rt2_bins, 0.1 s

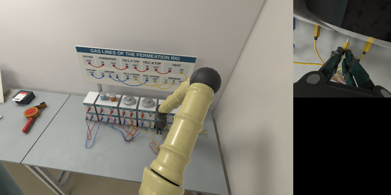R 640 -547 928, 1 0 -100, -44 -90 -1, 12. Camera -8 -194 1945, 69 -25 -68, -32 -95 3

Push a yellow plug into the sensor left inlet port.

0 130 127 128 127 125 128 255
